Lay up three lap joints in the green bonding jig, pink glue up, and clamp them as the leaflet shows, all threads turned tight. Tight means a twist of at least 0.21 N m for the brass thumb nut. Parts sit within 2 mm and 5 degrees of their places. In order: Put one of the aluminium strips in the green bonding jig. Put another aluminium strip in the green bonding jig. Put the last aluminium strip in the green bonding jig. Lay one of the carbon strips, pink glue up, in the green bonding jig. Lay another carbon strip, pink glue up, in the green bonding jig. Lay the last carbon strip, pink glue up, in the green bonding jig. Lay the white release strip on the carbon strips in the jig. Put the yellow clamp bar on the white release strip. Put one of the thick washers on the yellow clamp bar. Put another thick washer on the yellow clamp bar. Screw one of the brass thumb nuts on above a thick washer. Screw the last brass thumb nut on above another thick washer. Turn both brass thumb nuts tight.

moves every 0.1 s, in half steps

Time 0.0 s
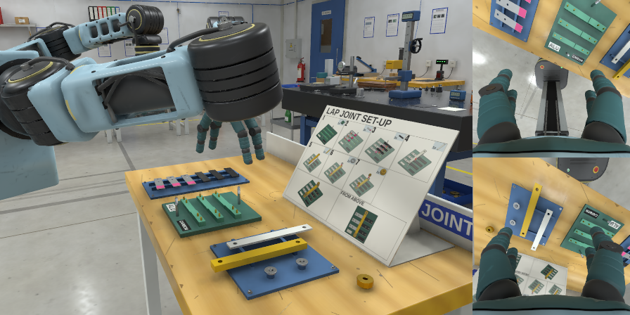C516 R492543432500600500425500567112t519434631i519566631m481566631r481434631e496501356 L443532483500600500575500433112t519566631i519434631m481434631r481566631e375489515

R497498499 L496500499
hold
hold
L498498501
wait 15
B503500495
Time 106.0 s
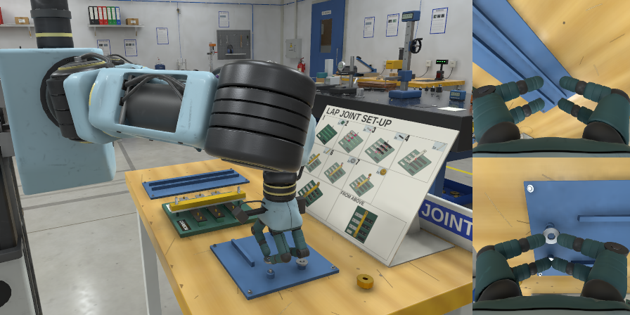C516 R515593407500600500460500592013t519486609i519515609m481508605r481493605e501511337 L469580560500600500531500595019t519518609i519483609m481483609r481517609e395509550

R465432541e515472520
R437440572
R414460601
R402482615
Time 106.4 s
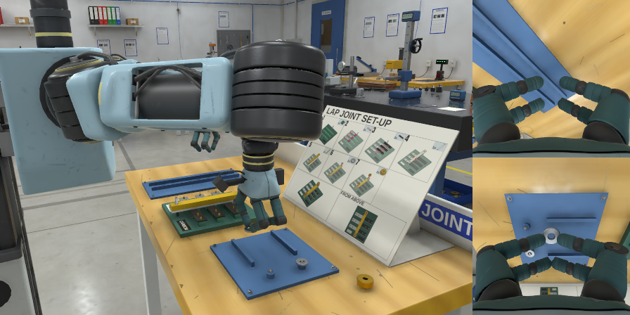C516 R506582418501600500460500592013t519486609i519515609m481508605r481493605e506506344 L469580560500600500531500595019t519518609i519483609m481483609r481517609e395509550

R398494621e552488645
R394500624e540490659
R394500622e524494662
R392500622e508502663
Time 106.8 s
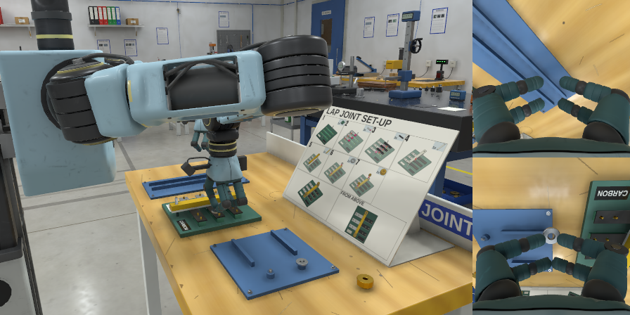C516 R487581442501600499460501592013t519486609i519515609m481508605r481493605e514504372 L469580560500600500531500595019t519518609i519483609m481483609r481517609e395509550

R392498622e489506663
R394500624e474514657
R397500619e457516650
R403502611e448518634
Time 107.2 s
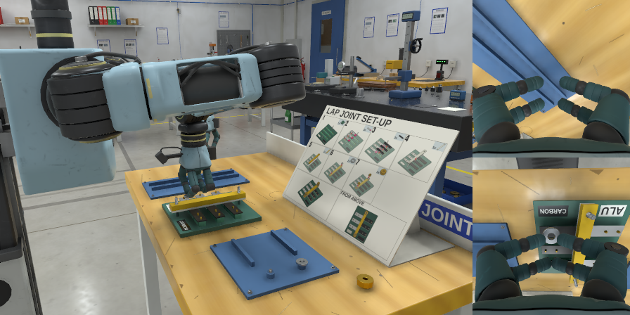C516 R471581462501600498460502592013t519486609i519515609m481508605r481493605e511506401 L469580560500600500531500595019t519518609i519483609m481483609r481517609e395509550

R425512582
R450520554
R475522527
R490518509
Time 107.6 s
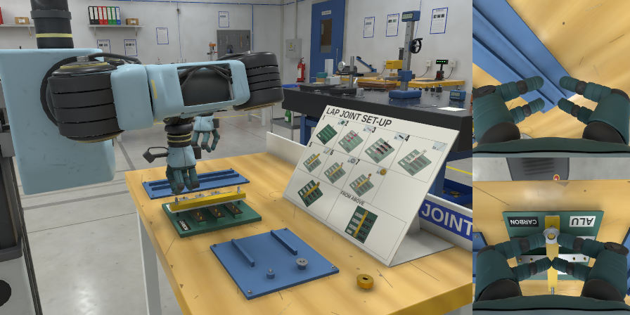C516 R461584474500600499460501592013t519486609i519515609m481508605r481493605e504509414 L469580560500600500531500595019t519518609i519483609m481483609r481517609e395509550

R498510501
R499506498
hold
R499502498502500499500
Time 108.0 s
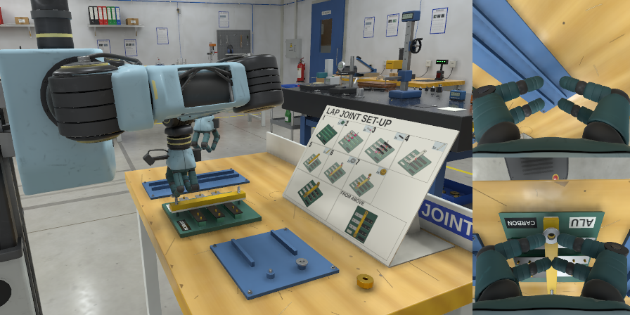C516 R461586474500600500460500592013t519486609i519515609m481508605r481493605e504510415 L469580560500600500531500595019t519518609i519483609m481483609r481517609e395509550

R499500498
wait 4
R499498496
hold
hold
hold
R501502497t500505498i500492495
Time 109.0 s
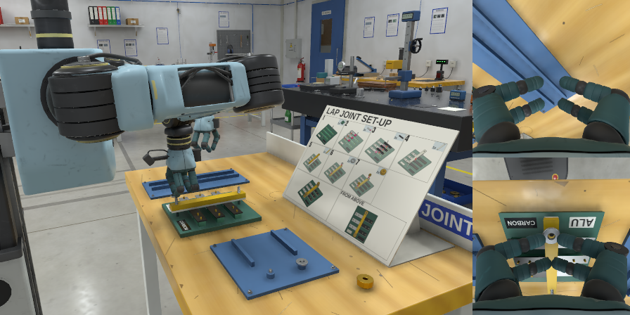C516 R461586474500600500460500592013t519486609i519515609m481508605r481493605e504510415 L469580560500600500531500595019t519518609i519483609m481483609r481517609e395509550

R502506499501498502500
R502508499
R499506498
R499508498500500500500
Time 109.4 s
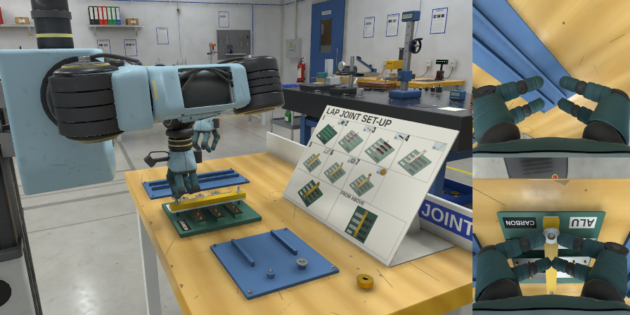C516 R461587474500600500459500591013t519486609i519515609m481508605r481493605e504511414 L469580560500600500531500595019t519518609i519483609m481483609r481517609e395509550

R499508496
R499506498
hold
hold
